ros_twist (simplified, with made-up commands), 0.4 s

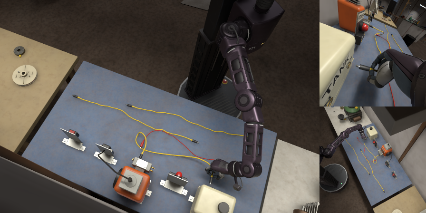R 533 -479 55, 14 -30 -95, -89 -45 1, 0, tips 14 30 90, 16 45 92, 5 38 55, -8 36 49, -18 35 44. Base. Camera 586 -791 1197, -36 21 -91, 46 89 2

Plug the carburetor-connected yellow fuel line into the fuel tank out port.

twist: {linear: {x: 0.000, y: -0.001, z: 0.004}, angular: {x: 0.00, y: 0.00, z: 0.00}}
gripper: {position: 0.000}
thumb: {thumb_x: 0.000, thumb_y: 0.002, thumb_z: 0.000}
index: {index_x: 0.000, index_y: 0.000, index_z: 0.000}
middle: {middle_x: 0.000, middle_y: -0.003, middle_z: 0.000}
ring: {ring_x: -0.002, ring_y: 0.000, ring_z: 0.000}
little: {little_x: 0.002, little_y: 0.000, little_z: -0.001}
cmd_vel: {linear: {x: 0.000, y: 0.000}, angular: {z: 0.000}}
